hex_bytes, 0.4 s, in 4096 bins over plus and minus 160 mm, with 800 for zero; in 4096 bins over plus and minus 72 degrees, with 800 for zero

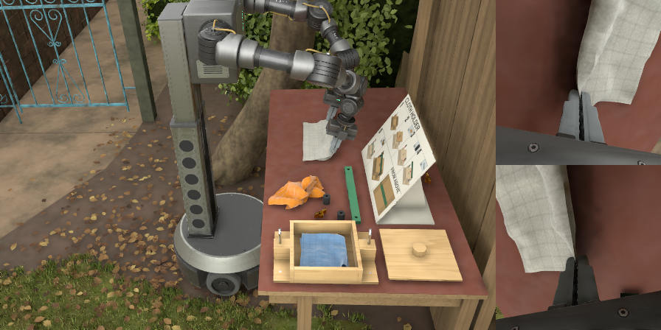R 278 1126 1605, -29 96 2, 96 29 -6, 2. L 295 1126 1843, -29 96 2, -95 -29 6, 2. Base. Camera 1968, -3 59 80, 100 5 0

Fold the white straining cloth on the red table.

7FA91189A81A800801F427FD6EF89E7E7800800F68800800800
